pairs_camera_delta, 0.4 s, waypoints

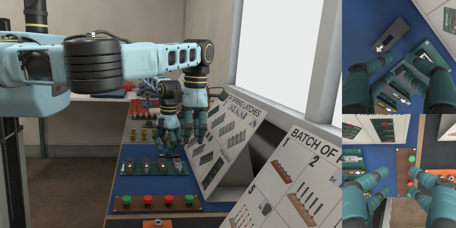R 56 59 737, -5 97 23, 10 24 -97, 30, tips 19 -24 131, 19 23 131, -19 23 131, -19 -23 131. L -15 127 1017, -4 97 23, 78 18 -60, 16, tips 19 16 131, 19 -16 131, -19 -16 131, -19 17 131. Base. Camera 419, 4 -97 -24

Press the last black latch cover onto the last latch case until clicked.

R: rotation rx=-0.1 ry=+0.0 rz=+0.0 grip=+1 thumb thumb_x=+0 thumb_y=+1 thumb_z=+0 index index_x=+0 index_y=+0 index_z=+0 middle middle_x=+0 middle_y=+0 middle_z=-1 ring ring_x=+0 ring_y=-1 ring_z=-1 | L: position x=+9 y=-1 z=+42 rotation rx=-1.9 ry=+39.8 rz=+9.7 grip=+1 thumb thumb_x=+0 thumb_y=+0 thumb_z=+0 index index_x=+0 index_y=+0 index_z=+0 middle middle_x=+0 middle_y=+0 middle_z=+0 ring ring_x=+0 ring_y=+0 ring_z=+0 | base forward=+0 left=+0 turn_left=+0.0
